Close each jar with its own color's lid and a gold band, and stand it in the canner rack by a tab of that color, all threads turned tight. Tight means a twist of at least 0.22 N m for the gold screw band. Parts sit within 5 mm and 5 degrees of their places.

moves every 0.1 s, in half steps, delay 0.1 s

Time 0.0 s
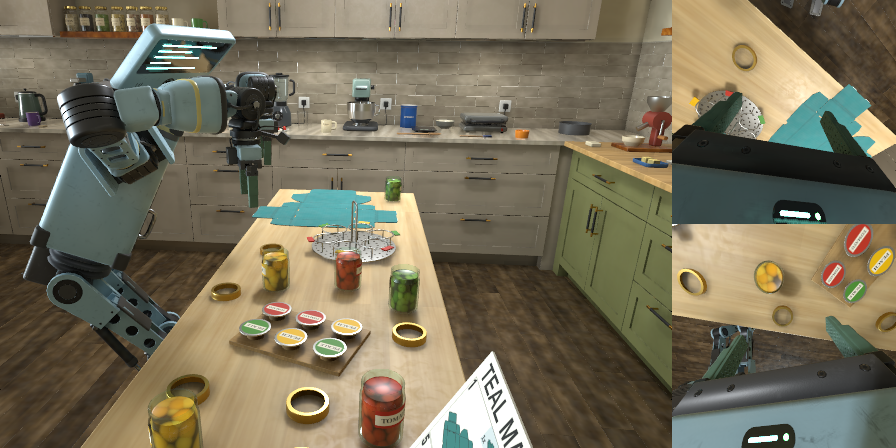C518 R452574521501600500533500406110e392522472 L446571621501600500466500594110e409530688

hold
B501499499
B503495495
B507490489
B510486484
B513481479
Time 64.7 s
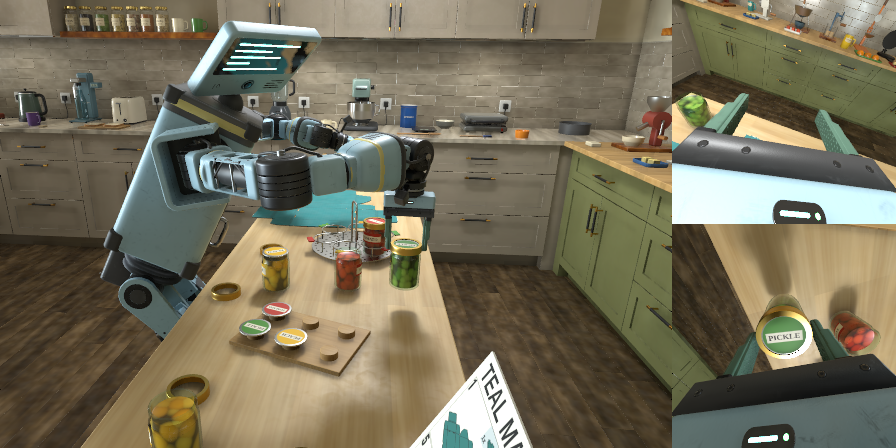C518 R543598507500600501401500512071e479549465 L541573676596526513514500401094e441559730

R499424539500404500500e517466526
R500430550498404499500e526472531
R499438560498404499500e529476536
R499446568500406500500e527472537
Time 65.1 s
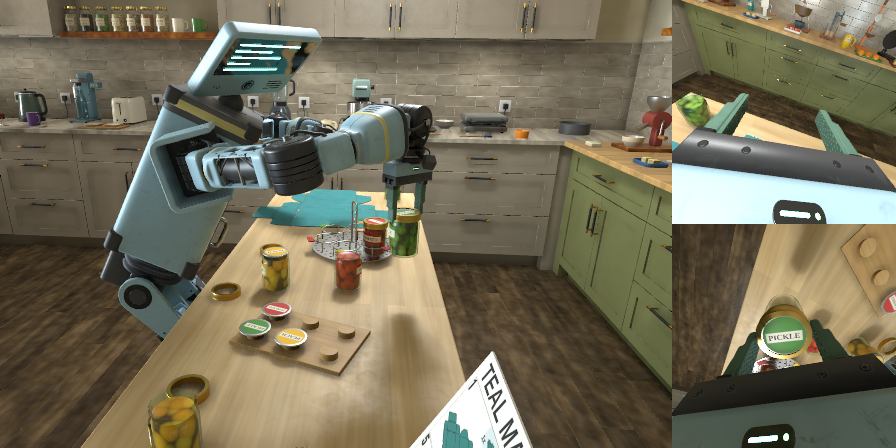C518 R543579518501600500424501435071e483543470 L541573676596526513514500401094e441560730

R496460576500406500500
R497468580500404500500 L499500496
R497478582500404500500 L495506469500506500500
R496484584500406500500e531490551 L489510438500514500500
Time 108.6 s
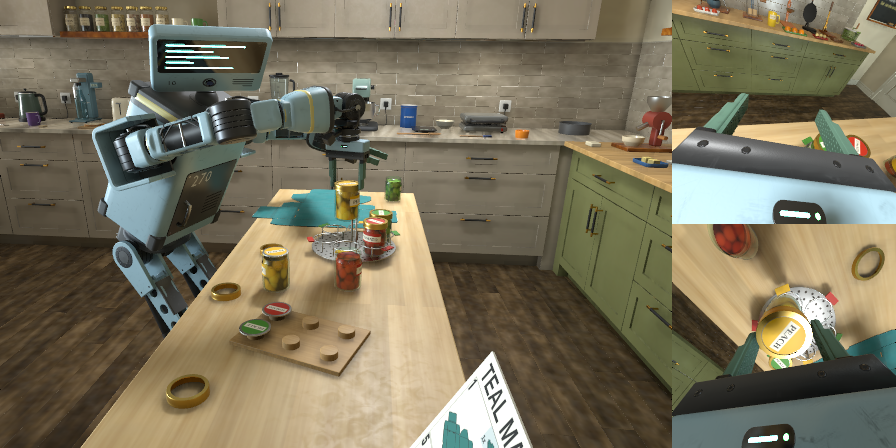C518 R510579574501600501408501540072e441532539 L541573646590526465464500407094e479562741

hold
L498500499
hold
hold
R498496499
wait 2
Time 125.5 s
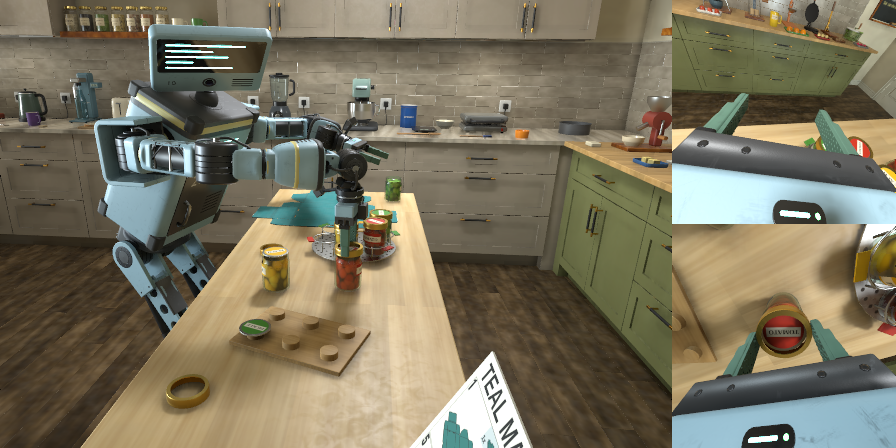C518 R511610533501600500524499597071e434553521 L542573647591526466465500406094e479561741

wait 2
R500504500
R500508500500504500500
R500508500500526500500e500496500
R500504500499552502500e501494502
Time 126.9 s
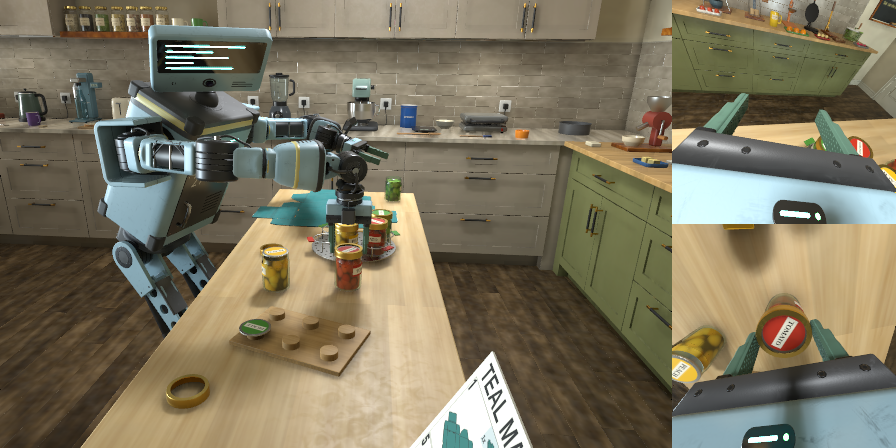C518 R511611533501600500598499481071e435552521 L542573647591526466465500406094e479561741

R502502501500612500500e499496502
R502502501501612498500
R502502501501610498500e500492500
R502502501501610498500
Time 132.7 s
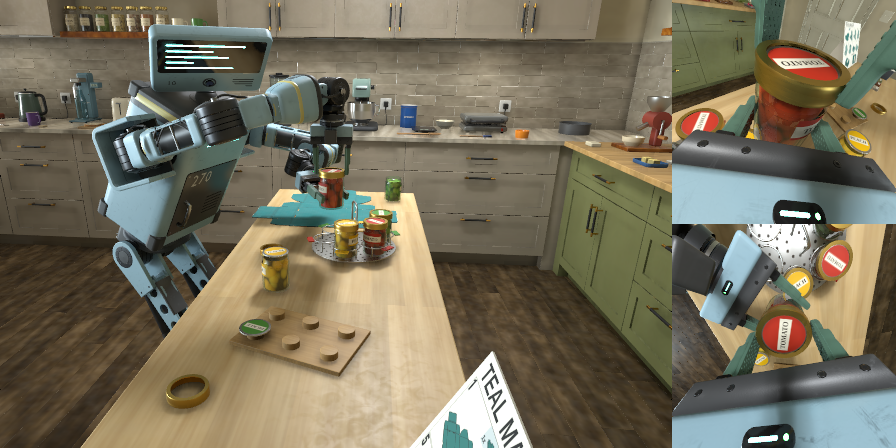C518 R499569572501600500600499493071e436531530 L502585569554526420417500444069e496572686

R500496500500536500500
R500496500500562500500
R500498500500582500500e496490501
R500498500500596500500
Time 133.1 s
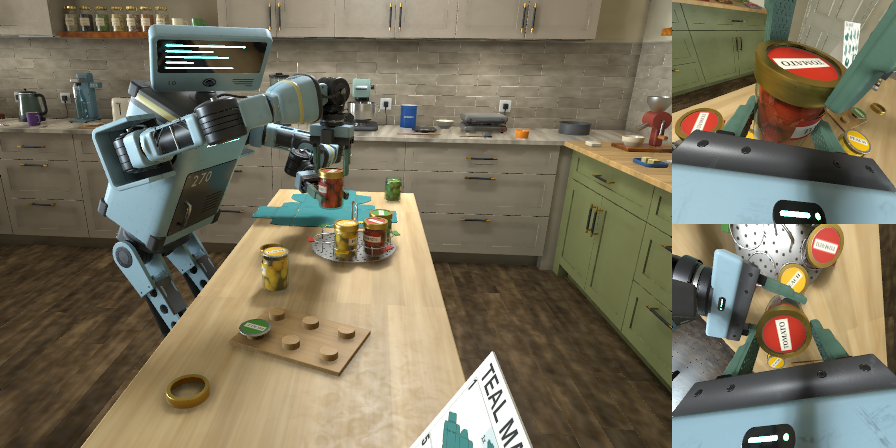C518 R499569572501600500595499468071e436531531 L502585568553526420417500444069e496572686

R500496500500600500500e495486503
R500498500500600500500
R500496500501600498500e496488501
R500496500501600498500e497484503
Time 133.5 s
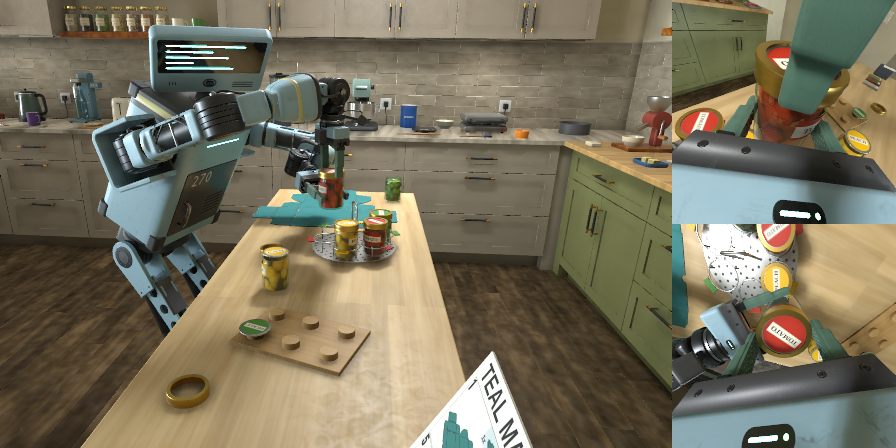C518 R499569572501600500540500408071e436528531 L502586568554526420417500444069e496572686

R500498500500600500500
R500498500500600500500e494484505
R500498500500600500500
R500496500500600500500e494480507
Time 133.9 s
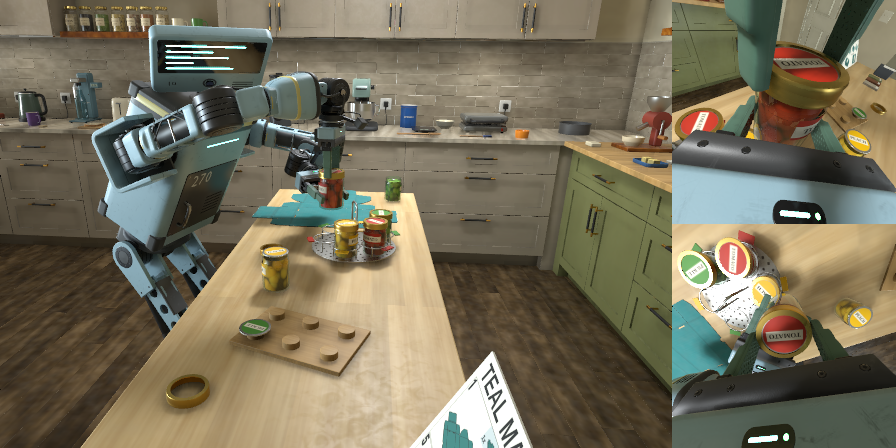C518 R499570572501600500465500406071e435525531 L502586568554526420417500444069e496572686

R500496500500602500500
R500498500501602498500
R500498500500600500500e494486505
R500498500500600500500
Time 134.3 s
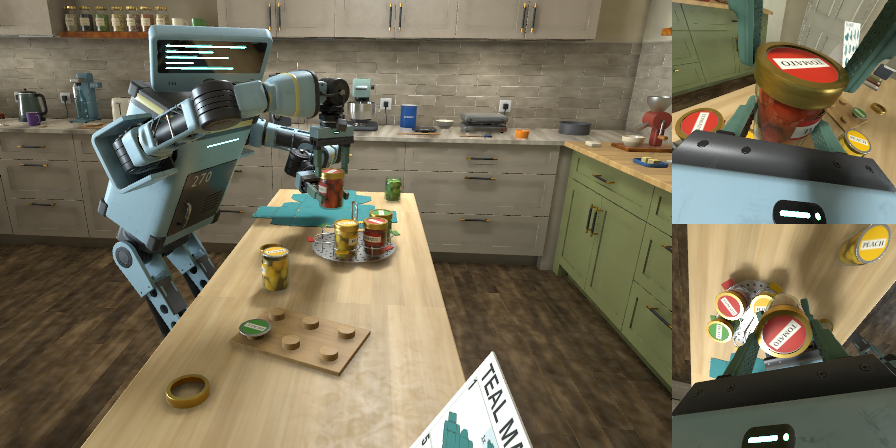C518 R499570572501600500414501449071e434522532 L502585569554526420417500444069e496572686

R500496500500600500500e493480508
R500498500500586500500
R500496500500558500500
R500498500498534499500
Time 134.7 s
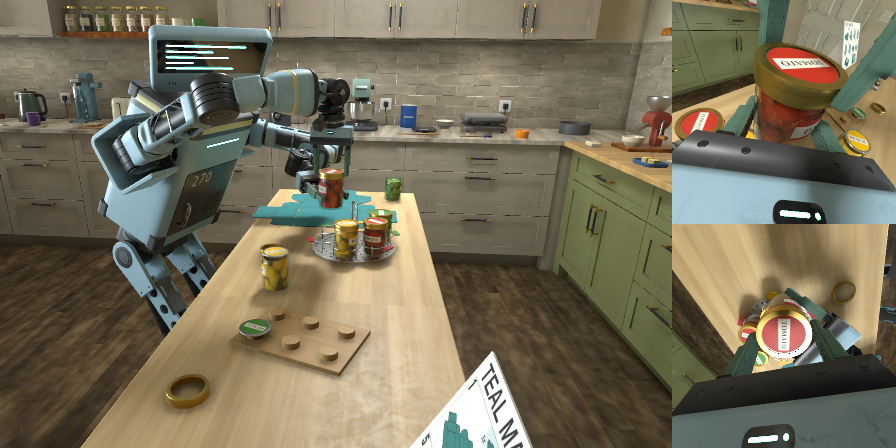C518 R499570572500600500402500521071e433519534 L502586568553527419416499445069e496572686

R502498499499518498500
hold
hold
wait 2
L500500500500500500500
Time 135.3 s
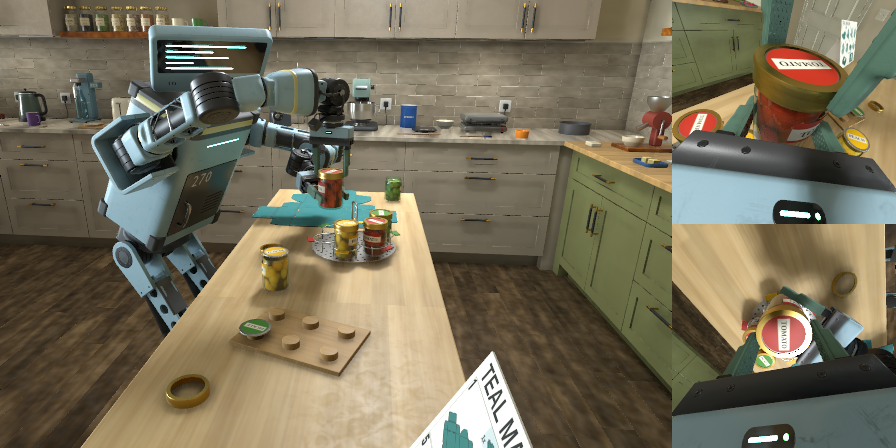C518 R499570573500600500404500530071e432518534 L502586568552526419416500446069e496572687

hold
hold
hold
L500500500500500500500
hold
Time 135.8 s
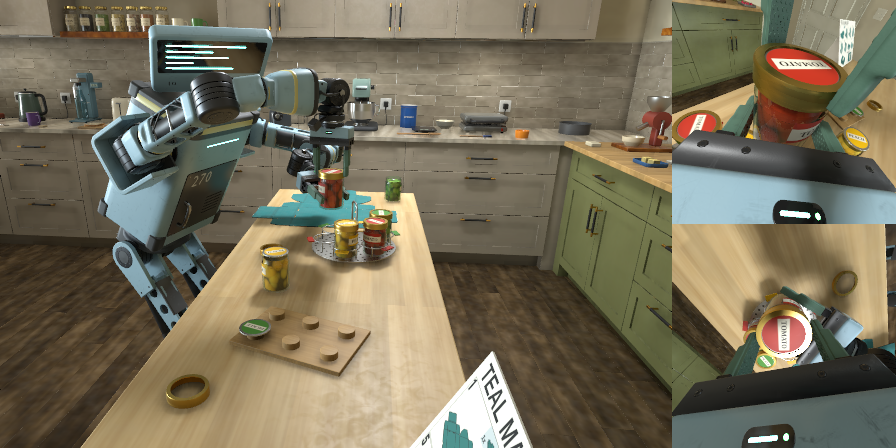C518 R499570573500600500405500531071e432518534 L502586568551526418415500448069e496572687

R501496498
R501496498
L499500502500498500513
L499498504500494500500
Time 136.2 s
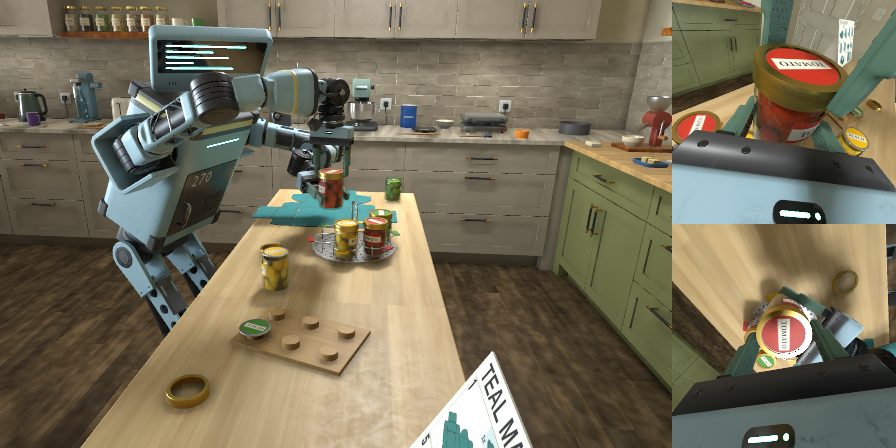C518 R499570572500600500405500531071e432518534 L502586568550526418415500448070e496571687

L498498506500492500500
L499498502498494499500
L496500505498498499512
L484500527
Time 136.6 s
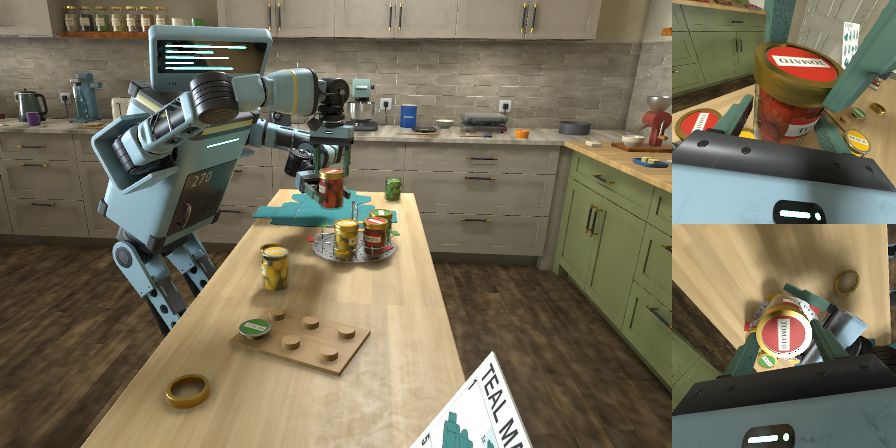C518 R499570572501600500405501532071e432518534 L502585569554526420417500445089e496572686

L468500551
L460500565
L466498573500498500500
L497492580502494501500
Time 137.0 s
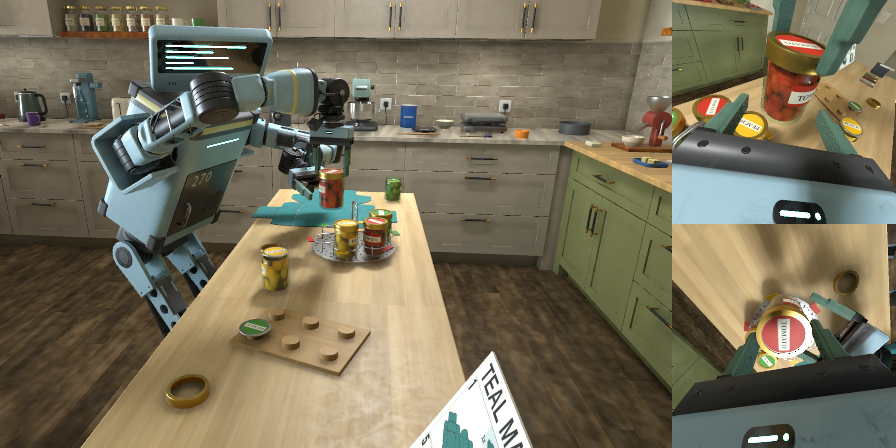C518 R499570572501600500405501532071e432518534 L495585580554526420417500444094e496573694

R501498504500494500500 L533486587502488501500
R499498525500474500500 L561482591500478500500
R498498549500448500500 L574482595500472500500
R499500568500422500500 L582480597501470498500
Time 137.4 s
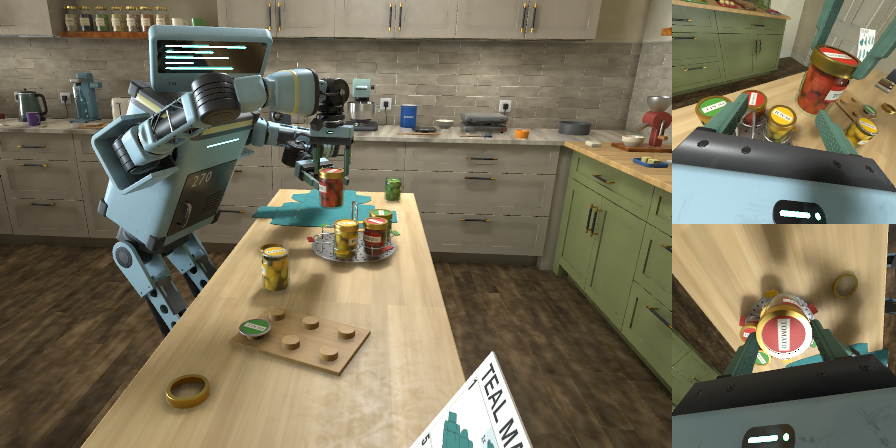C518 R499570576501600500402501518071e433519535 L503583599563526427424500435094e493571711

R499506573500408500500e525512536 L582480595501470498500e477474572
R498524562499408502500e524518530 L582480595500470500500e474474565
R497536545500418500500e520524518 L580480595500468500500e472480560
R499536525500442500500 L580480595500468500500e471482556
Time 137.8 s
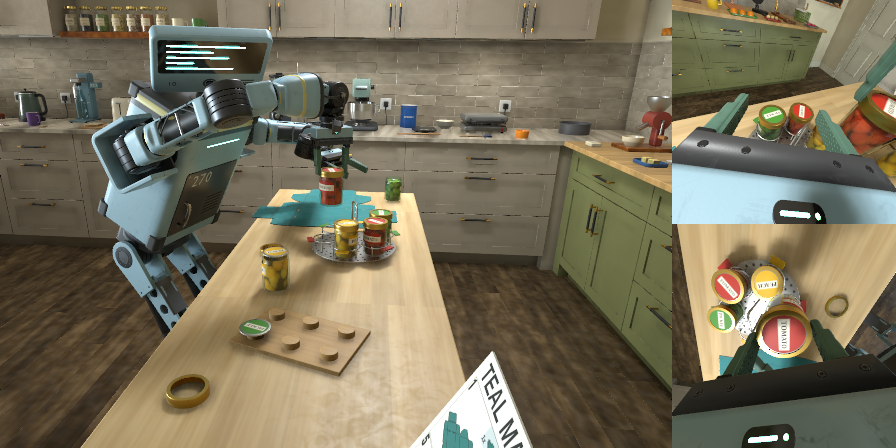C518 R499574590501600500412501453071e438522541 L521578621578526443441500419094e488566727

R500524508500468500500 L577482594500470500500e471484550
R499512502500486500500 L570482587500472500500e474488538
L559486574500476500500e481488530
L543490552500484500500
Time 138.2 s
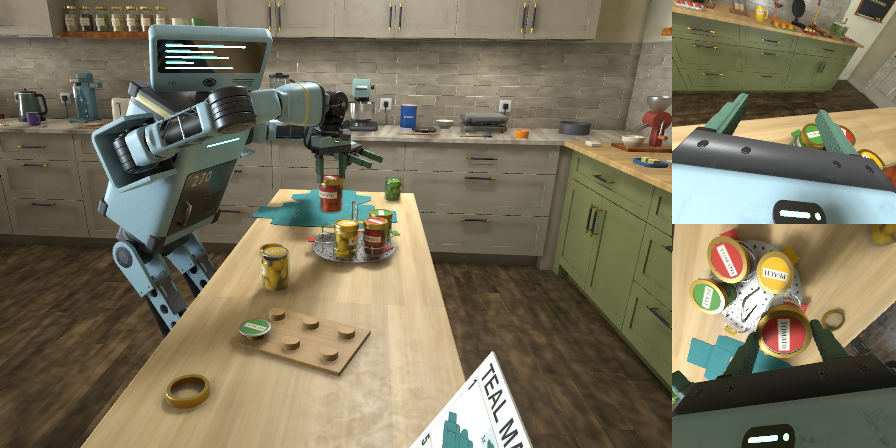C518 R499579592501600500424501435071e440526542 L537574641589526462460500408094e481563738

L524494530500492500500
L511494514
hold
hold
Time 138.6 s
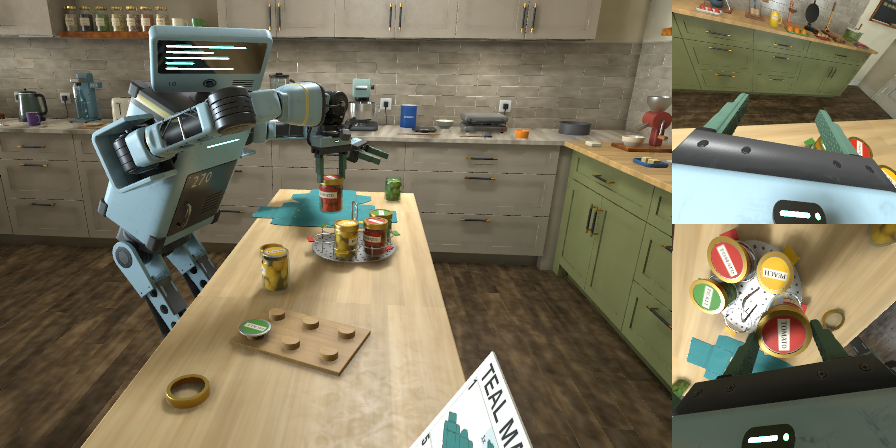C518 R499579592501600500424501435071e440526542 L542573647591526466465500406094e479561741

hold
hold
L499500498
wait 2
R498500501
R491510508
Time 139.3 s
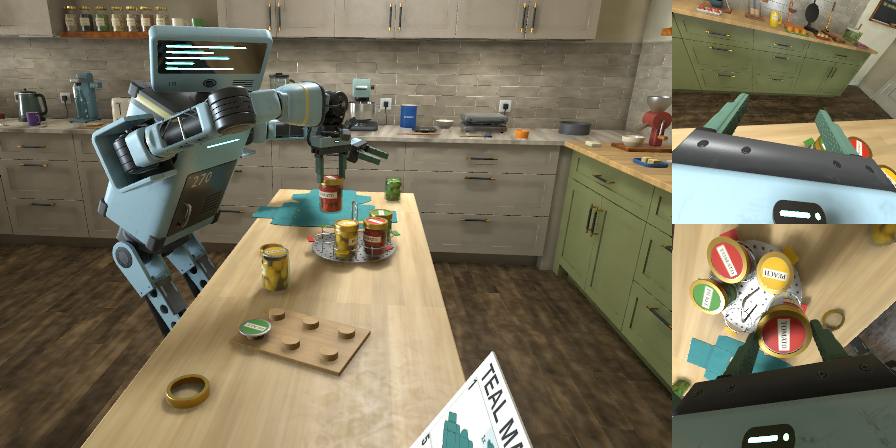C518 R499579592501600500424501435071e440526542 L542573647591526466465500406094e479561741

R485526514
R483546516
R486562513
R491570508e508530494
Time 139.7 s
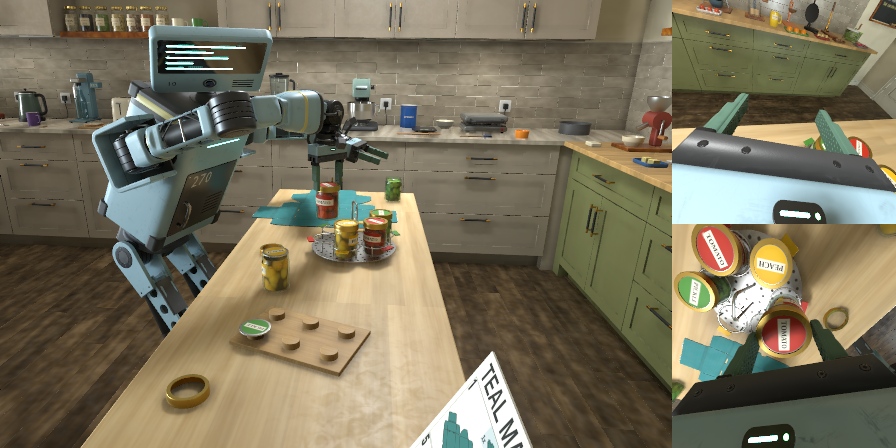C518 R496587595501600500424501435071e441528541 L542573647591526466465500406094e479561741

R497572503e509532497
R498566501e510528501
R498558499e508526500
R500542500e506522500
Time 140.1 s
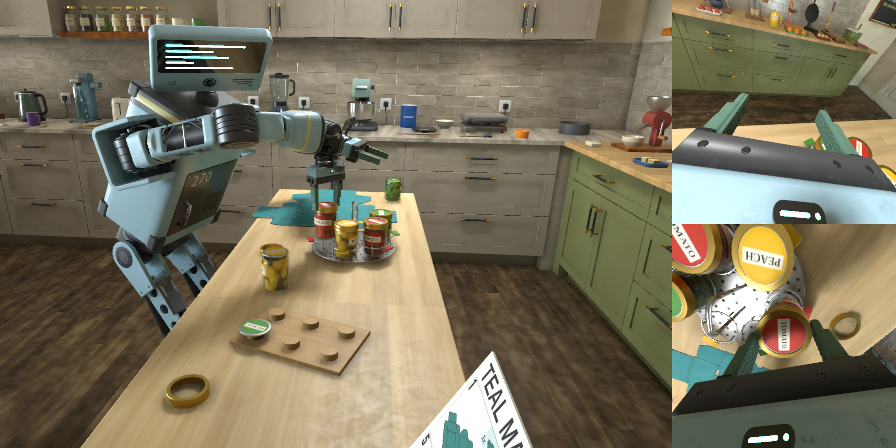C518 R495602596501600500424501435071e443535540 L542573647591526466465500406094e479561741

R500526500e504514499
R500516500e502508501
R498512499e502506501
Re500500500 L500498500
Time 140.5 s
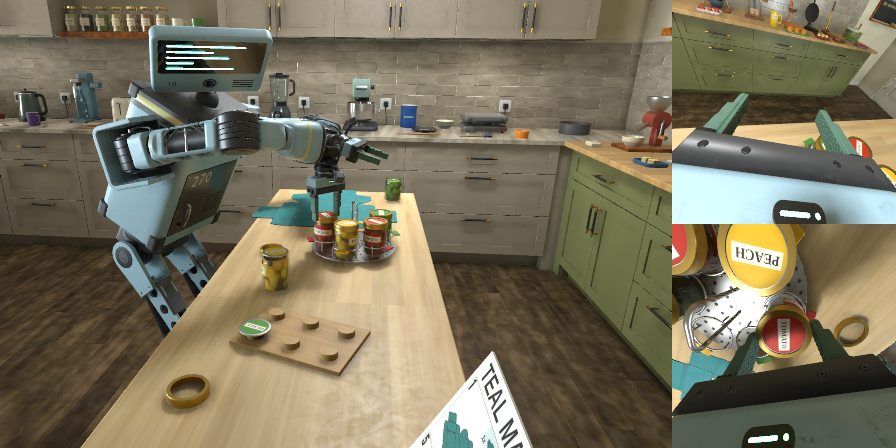C518 R495609595501600500424501435071e444539540 L542573647591526466465500406094e479561741

hold
hold
R500498500
R500500500500498500510
hold
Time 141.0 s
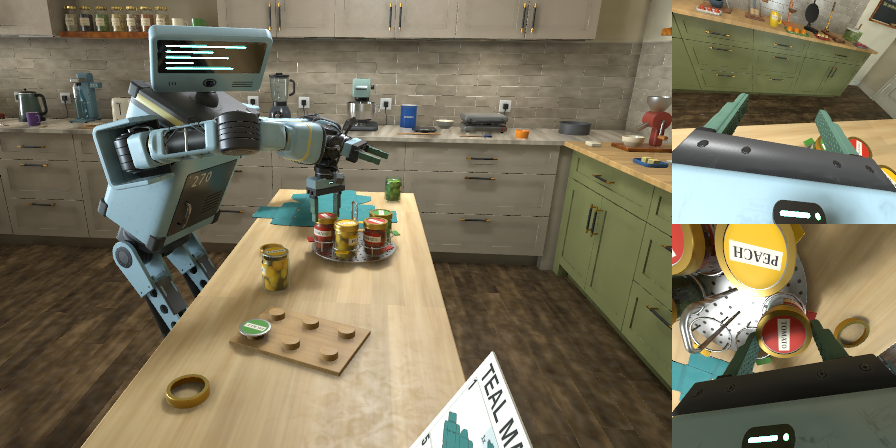C518 R495609595501600500424501435071e444539540 L542573647591526466465500406094e479561741

hold
hold
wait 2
R499474498500496500500
R498448491500492500500
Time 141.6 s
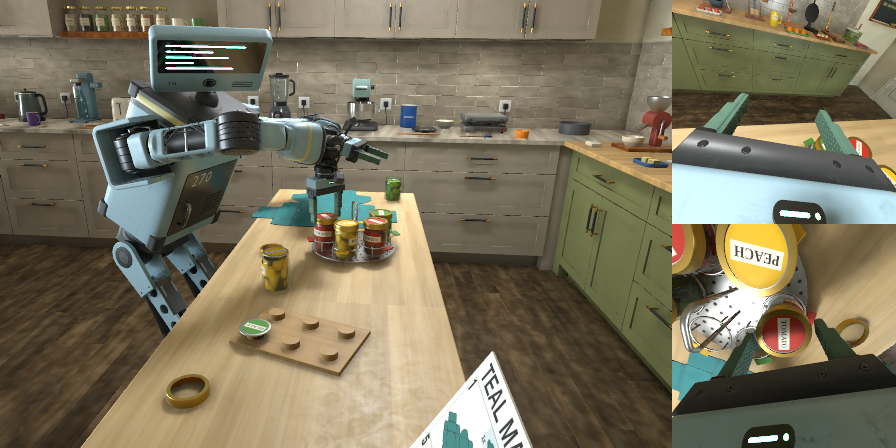C518 R495609595501600500424501435081e444539540 L542573647591526466465500406094e479561741

R492448471500484500500
R484466447500476500500
R478484418500468500500e461492434
R474496398500462500500e450496423
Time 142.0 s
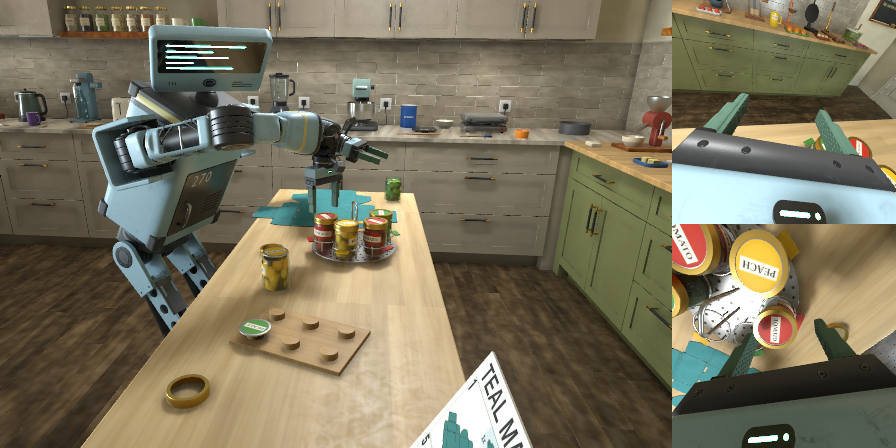C518 R493600589501600500433501426081e440535534 L542573647591526466465500406094e479561741

R469500387499460502500e441502418
R467500386499458502500e438510421
R469500387500458500500e437512429
R469502387500458500500e434514435
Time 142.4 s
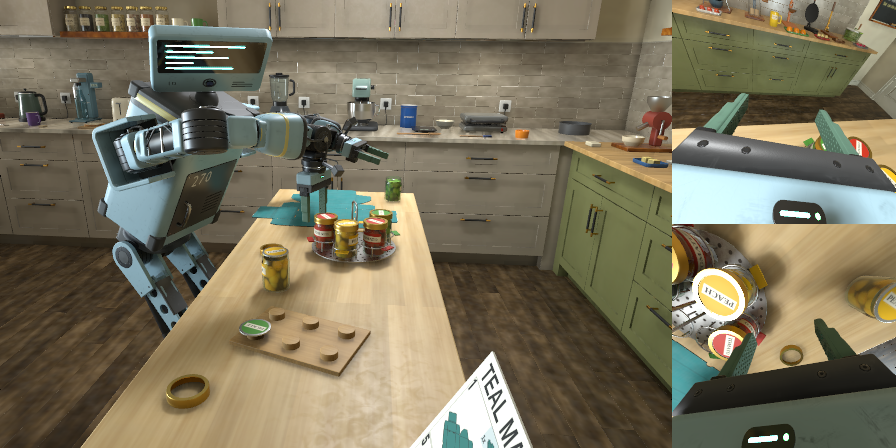C518 R488599568501600500454501411081e428536517 L542573647591526466465500406094e479561741

R469500387499458502500e433512443
R469498387498458501500e432512449
R469500387498458499500e436512456
R471500387500458500500
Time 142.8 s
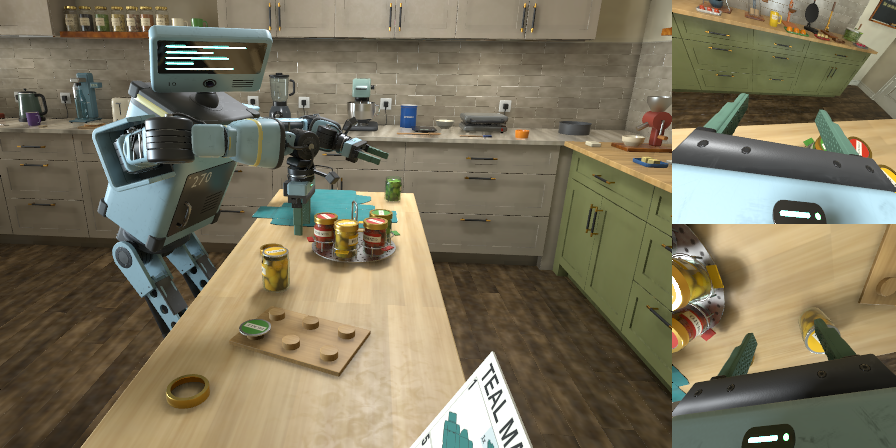C518 R480599540501600500489500401081e413539503 L542573647591526466465500406094e479561741

R471500387500458500500
R469502387499458502500
R469498387498458499500e450508479
R469498387498458499500
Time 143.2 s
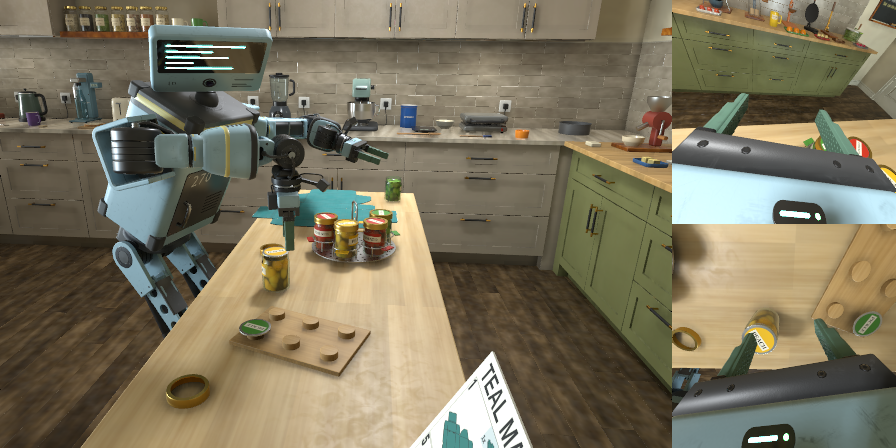C518 R473599515501600501521501402081e399543495 L542573647591526466465500406094e479561741

R469498385498458499500
R469502387500458500500
R472500391500460500500e474508495
R474502398498462501500e485502495
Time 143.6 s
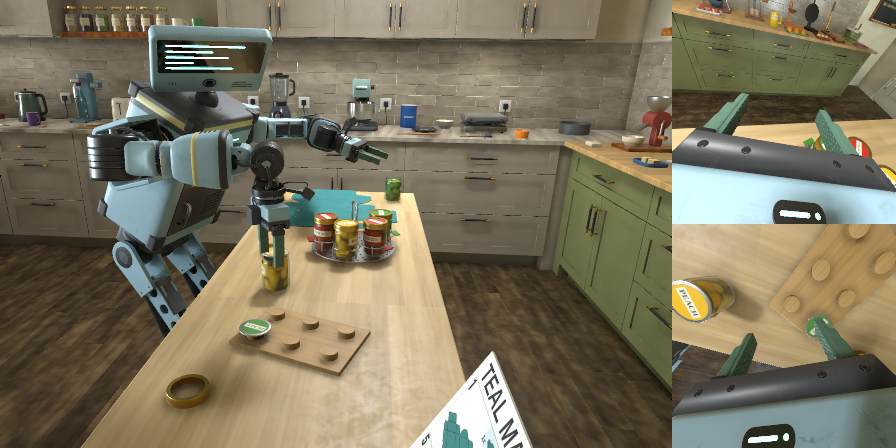C518 R467599489501600501550500413081e389545492 L542573647591526466465500406094e479561741

R478514418498468501500e492506498
R485534444498472499500
R491558466498472499500
R494574484500472500500
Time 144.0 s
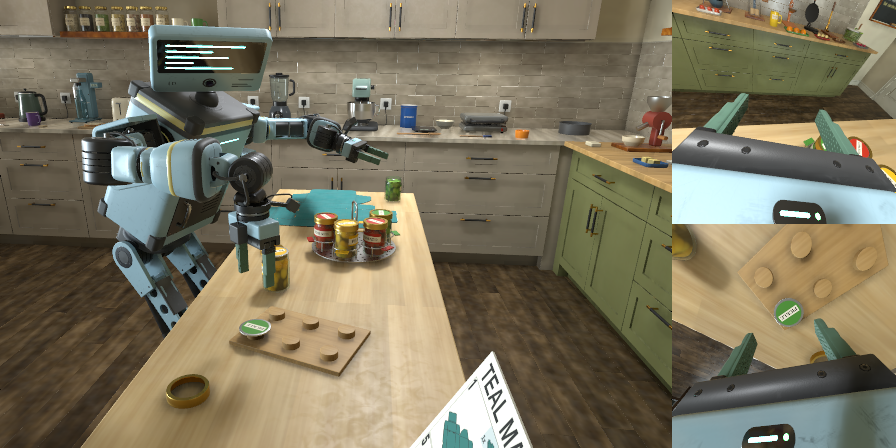C518 R462603471501600501570500429081e387547491 L542573647591526466465500406094e479561741

R497564495500482500500
R500540500498492499500
R502516501
hold
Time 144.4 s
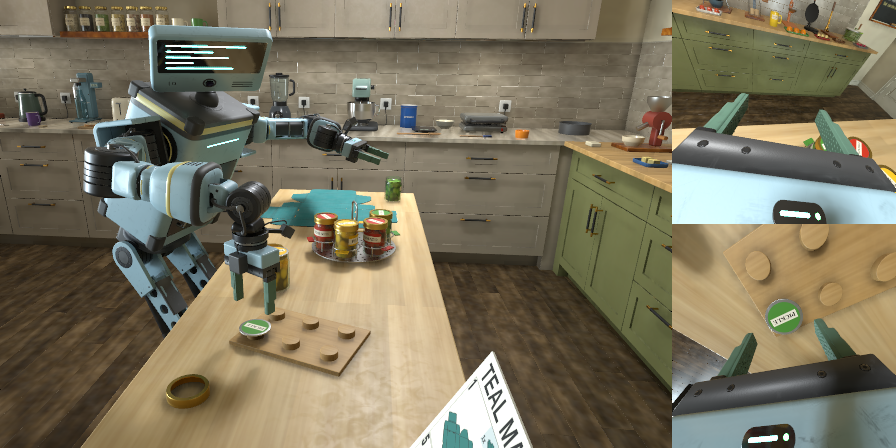C518 R461616469501600500579500439081e387552491 L542573646591526466465500406094e479561741

hold
hold
hold
R499518502
R501536502
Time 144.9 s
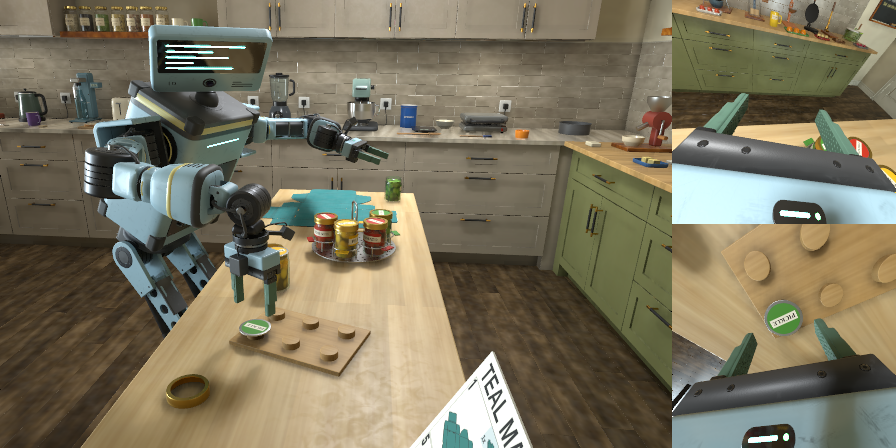C518 R461616469501600500580499439081e388552491 L542573647591526466465500406094e479561741

R502548501e506512502
R502548501e508512502
R499538502e504512501
R500524500501498498480e504510499
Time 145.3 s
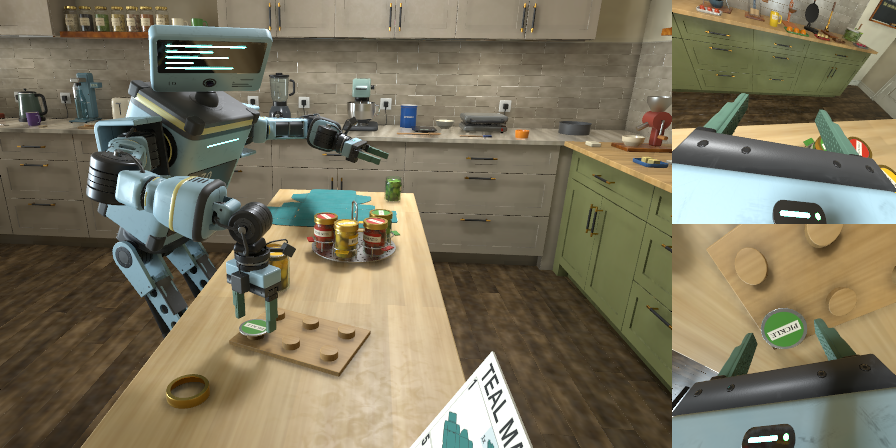C518 R462626469501600500580499439081e389555491 L542573647591526466465500406094e479561741

R500512500e504504499
R500502500500500500500
hold
hold
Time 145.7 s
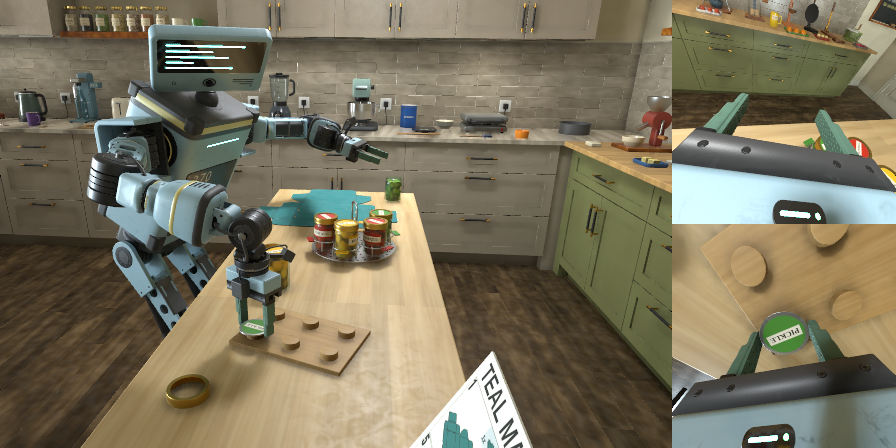C518 R461629469501600500580499440065e389556491 L542573647591526466465500406094e479561741

hold
R500476500
R500450500
R500424500
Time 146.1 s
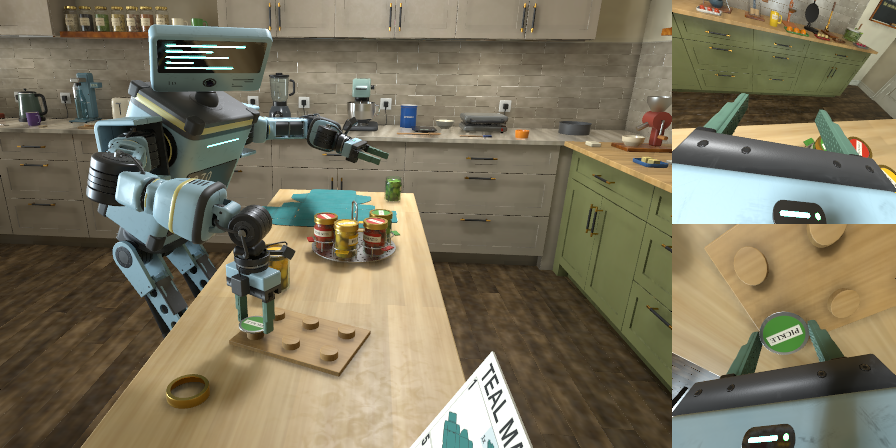C518 R461625469501600500580499440065e389556491 L542573647591526466465500406094e479561741

R500410500
R502412499
R501428498e499472502
R500450500e499476502
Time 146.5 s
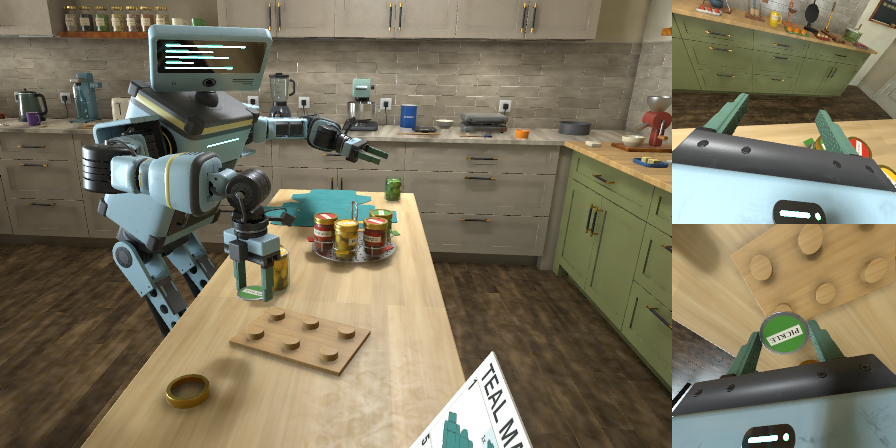C518 R462607469501600500580499440065e387550491 L542573647591526466465500406094e479561741

R500470500
R500486500
hold
hold
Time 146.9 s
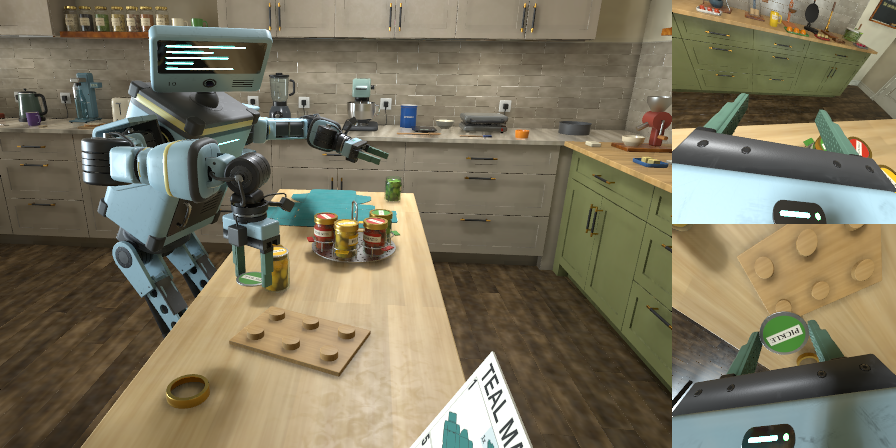C518 R461601469501600500580499440065e387547491 L542573647591526466465500406094e479561741

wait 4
R501502498
hold
R502500501
hold
B500501502
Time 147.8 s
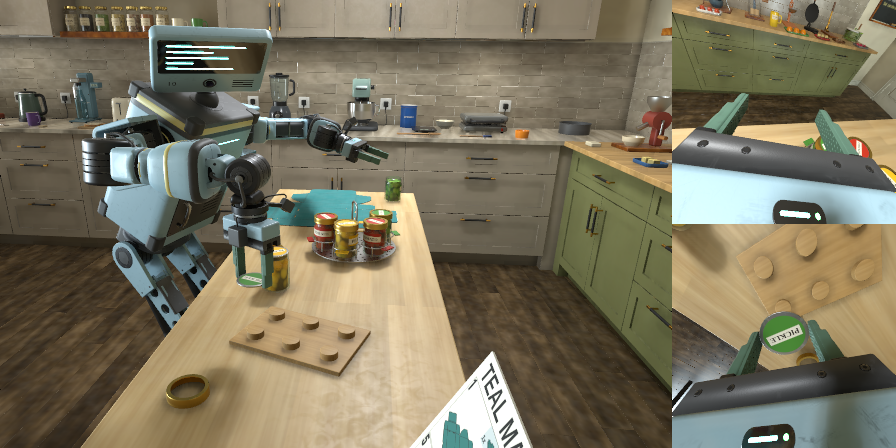C518 R462601469501600500580499440065e387547491 L542573647591526466465500406094e479561741

B501504507
B502508514
B502512522
B502516529
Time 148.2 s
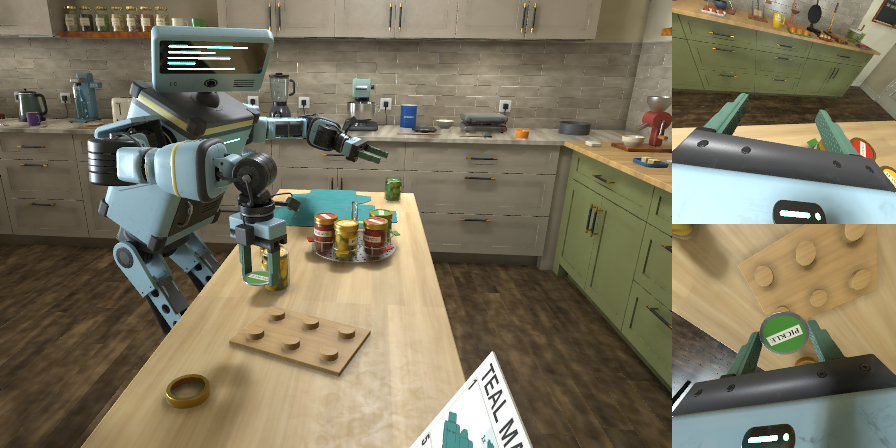C518 R466601472501600500581499442065e392547493 L542573651591526468467500405094e478561745

B503520536
B504523542
B504526548
B505529554
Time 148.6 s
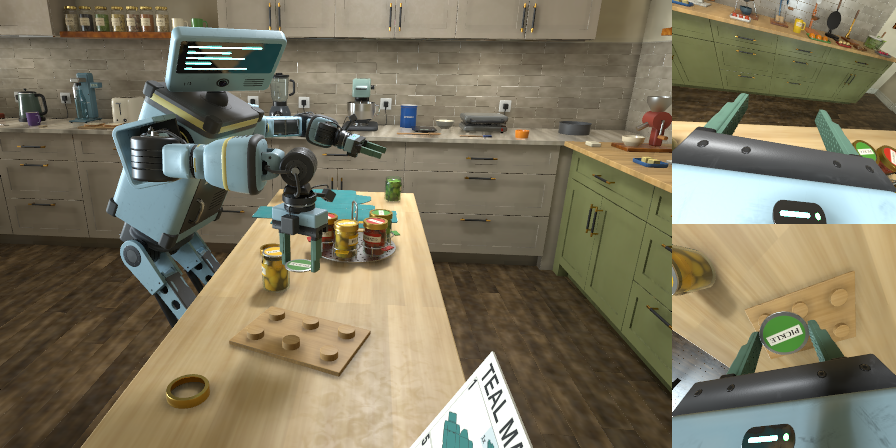C518 R487601490501600500587499451065e411547503 L544573676594526478478500403094e470561762

B505532558
B505534561
B505535565
B505536567
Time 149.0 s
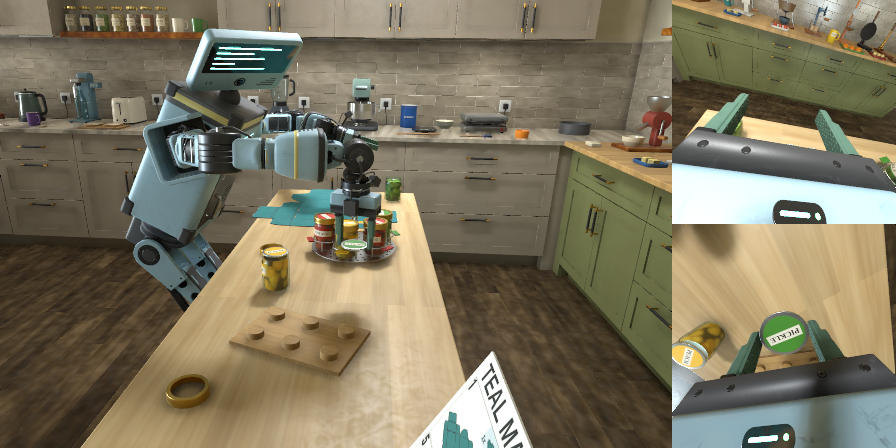C518 R518601525501600501594500467065e441547523 L541573718596526495495500400094e453561789

R498500499 B505537569
B505538570
B505538569
B505538568
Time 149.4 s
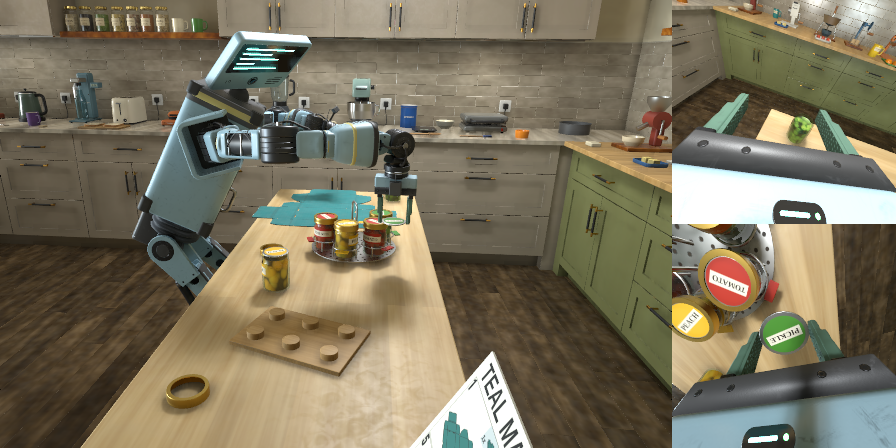C518 R546601572500600501599500487065e470547554 L528573765595526516516500401094e427561817

B505537567
B505535564
B504533560
B504530556
